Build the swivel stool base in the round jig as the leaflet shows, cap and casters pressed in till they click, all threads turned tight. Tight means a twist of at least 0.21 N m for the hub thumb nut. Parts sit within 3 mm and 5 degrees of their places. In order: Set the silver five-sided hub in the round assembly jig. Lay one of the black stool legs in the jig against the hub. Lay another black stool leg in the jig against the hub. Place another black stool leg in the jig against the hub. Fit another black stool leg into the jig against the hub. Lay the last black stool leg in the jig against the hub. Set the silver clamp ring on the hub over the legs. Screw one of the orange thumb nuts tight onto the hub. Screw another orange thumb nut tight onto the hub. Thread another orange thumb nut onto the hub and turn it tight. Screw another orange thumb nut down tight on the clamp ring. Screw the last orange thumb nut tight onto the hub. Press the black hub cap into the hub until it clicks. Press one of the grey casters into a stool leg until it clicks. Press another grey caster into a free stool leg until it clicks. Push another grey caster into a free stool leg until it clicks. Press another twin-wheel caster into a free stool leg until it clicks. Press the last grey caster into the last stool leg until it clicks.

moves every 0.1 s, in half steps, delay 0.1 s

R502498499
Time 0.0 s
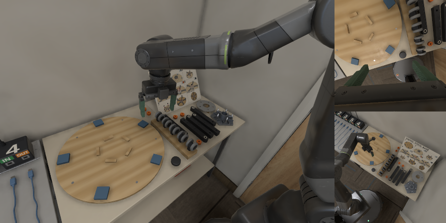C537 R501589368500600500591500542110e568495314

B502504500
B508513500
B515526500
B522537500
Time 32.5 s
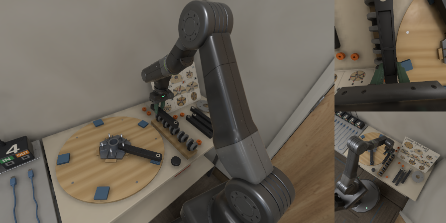C537 R502631422499600500423499436029e527511356

R501498497
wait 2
R499498496498498501500
R491498491500486500500
R478496484500472500500
R461494473500448500500
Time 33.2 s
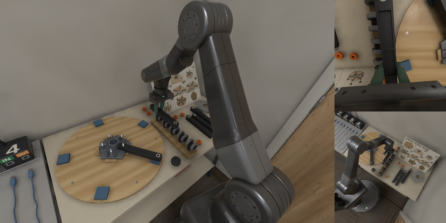C537 R501631421499600499428499430029e525511355

R446492465500428500500
R435494458500414500500
R430496454500406500500
R427498451500404500500
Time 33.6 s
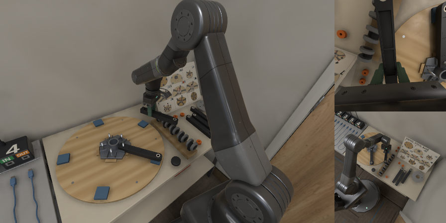C537 R488630413499600499477499403029e519511350

R427500453500402500500
R429506452500402500500
R430514454501404502500
R435524458501414502500
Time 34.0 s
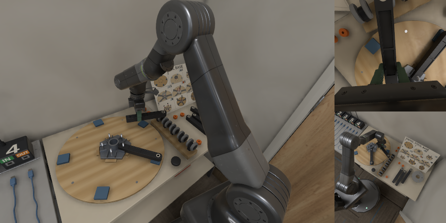C537 R470632401500600499556499417029e510513344

R446532465501428502500
R467534477500454500500
R488528489500478500500
R499516496
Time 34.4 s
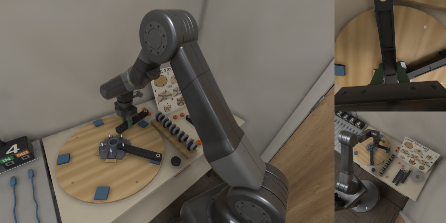C537 R462639396500600499582499443029e504517343

R501504497501498502500
hold
hold
hold
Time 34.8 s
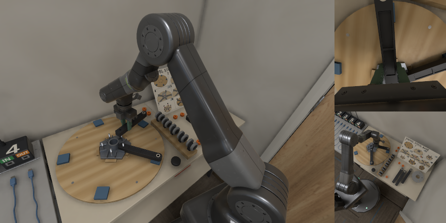C537 R462640396500600499583500445029e504518343

hold
R504496501502500499500
hold
R502496499
R502496499
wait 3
R504500499
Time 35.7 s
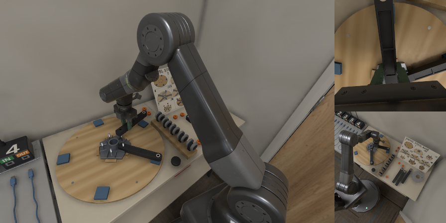C537 R462640396500600500583500445029e504517343

R504502499
R502506499
R502508499
R502510499
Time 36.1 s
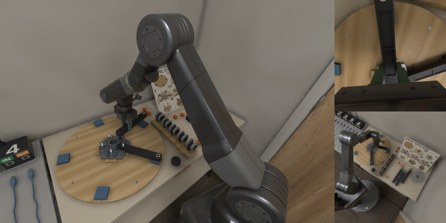C537 R462642396500600500583500445029e503518344

R502510499
R502508499
R502508499
R504508499
